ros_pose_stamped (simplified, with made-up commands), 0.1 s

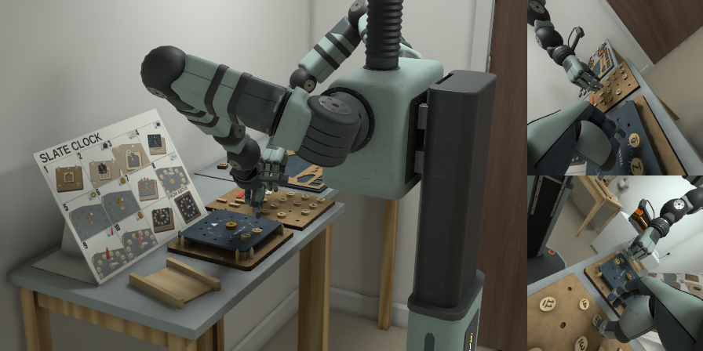R 385 -210 91, -1 0 -100, -6 100 0, 30, tips 12 18 104, 20 61 105, 5 61 106, -8 34 55. L 337 -25 86, 0 0 -100, -34 94 0, 0, tips 18 -37 67, 15 -40 104, 5 -36 62, -8 -34 55. Base. Camera -424 1337 741, 45 -83 -34, -88 -48 0
right_pose: {position: {x: 0.3851, y: -0.2101, z: 0.0907}, orientation: {x: 0.030, y: -1.000, z: -0.001, w: 0.003}}
right_gripper: {position: 0.0304}
right_thumb: {thumb_x: 0.0124, thumb_y: 0.0177, thumb_z: 0.1042}
right_index: {index_x: 0.0203, index_y: 0.0607, index_z: 0.1054}
right_middle: {middle_x: 0.0051, middle_y: 0.0607, middle_z: 0.1055}
right_ring: {ring_x: -0.0081, ring_y: 0.0340, ring_z: 0.0551}
left_pose: {position: {x: 0.3370, y: -0.0254, z: 0.0856}, orientation: {x: -0.171, y: 0.985, z: 0.001, w: 0.003}}
left_gripper: {position: 0.0000}
left_thumb: {thumb_x: 0.0180, thumb_y: -0.0372, thumb_z: 0.0673}
left_index: {index_x: 0.0146, index_y: -0.0403, index_z: 0.1043}
left_middle: {middle_x: 0.0047, middle_y: -0.0362, middle_z: 0.0625}
left_ring: {ring_x: -0.0081, ring_y: -0.0339, ring_z: 0.0552}
base: {forward: 0.0000, left: 0.0000, turn_left: 0.000}

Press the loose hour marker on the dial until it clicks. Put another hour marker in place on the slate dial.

right_pose: {position: {x: 0.3987, y: -0.2585, z: 0.0870}, orientation: {x: -0.029, y: -1.000, z: 0.000, w: 0.006}}
right_gripper: {position: 0.0302}
right_thumb: {thumb_x: 0.0122, thumb_y: 0.0179, thumb_z: 0.1042}
right_index: {index_x: 0.0203, index_y: 0.0615, index_z: 0.1051}
right_middle: {middle_x: 0.0051, middle_y: 0.0606, middle_z: 0.1056}
right_ring: {ring_x: -0.0081, ring_y: 0.0341, ring_z: 0.0548}
left_pose: {position: {x: 0.3376, y: -0.0249, z: 0.0860}, orientation: {x: -0.171, y: 0.985, z: -0.001, w: 0.003}}
left_thumb: {thumb_x: 0.0180, thumb_y: -0.0373, thumb_z: 0.0673}
left_index: {index_x: 0.0146, index_y: -0.0404, index_z: 0.1043}
left_middle: {middle_x: 0.0047, middle_y: -0.0362, middle_z: 0.0624}
left_ring: {ring_x: -0.0082, ring_y: -0.0335, ring_z: 0.0556}
base: {forward: -0.0001, left: 0.0000, turn_left: 0.000}
